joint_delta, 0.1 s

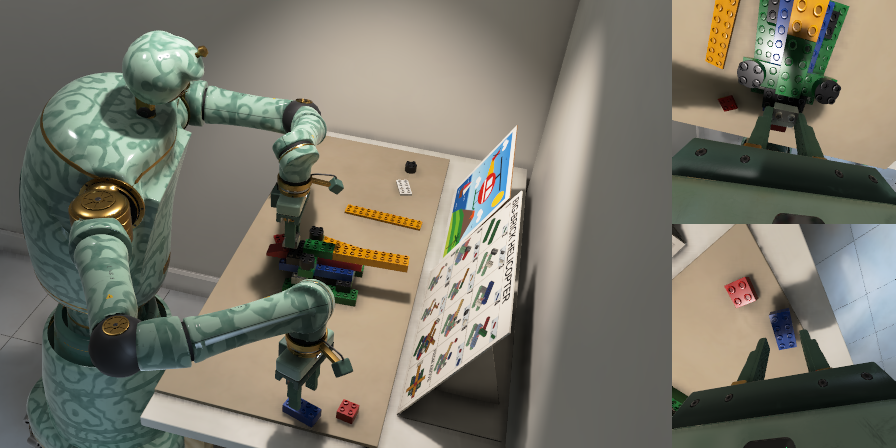R joints 107 72 -86 99 -128 115 16, 521 -423 68, 1 0 -100, -45 -89 0, 43. L joints 104 2 -73 96 139 -136 -42, 455 -52 120, 0 0 -100, -10 -99 0, 31. Torso joints 169. Base. Camera 569 -1273 1084, -2 80 -60, 99 7 7

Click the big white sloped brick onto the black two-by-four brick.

L498500501496498499497469 B500500500
